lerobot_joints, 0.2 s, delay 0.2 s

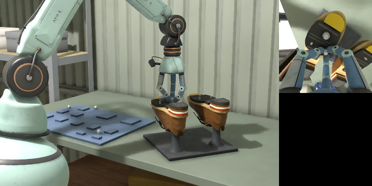R joints 29 18 102 6 51 1, 404 -231 952, 0 0 -100, 84 -55 0, 12, tips 0 -14 146, 13 6 146, -11 9 146. Torso joints 232. Base. Camera -780 -982 1295, 78 59 -23, 60 -80 -1
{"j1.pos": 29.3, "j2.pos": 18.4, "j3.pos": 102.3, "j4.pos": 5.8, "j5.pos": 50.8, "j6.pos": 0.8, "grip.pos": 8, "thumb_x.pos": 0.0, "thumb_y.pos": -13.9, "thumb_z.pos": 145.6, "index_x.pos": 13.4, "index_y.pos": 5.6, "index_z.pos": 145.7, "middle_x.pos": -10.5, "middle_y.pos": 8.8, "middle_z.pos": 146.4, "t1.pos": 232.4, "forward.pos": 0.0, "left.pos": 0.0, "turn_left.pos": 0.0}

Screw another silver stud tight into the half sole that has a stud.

{"j1.pos": 29.2, "j2.pos": 18.7, "j3.pos": 102.0, "j4.pos": 5.7, "j5.pos": 51.0, "j6.pos": 48.4, "grip.pos": 0, "thumb_x.pos": 0.0, "thumb_y.pos": -2.6, "thumb_z.pos": 139.6, "index_x.pos": -6.3, "index_y.pos": 5.2, "index_z.pos": 136.7, "middle_x.pos": 2.8, "middle_y.pos": -6.8, "middle_z.pos": 136.4, "t1.pos": 232.3, "forward.pos": 0.0, "left.pos": 0.0, "turn_left.pos": 0.0}
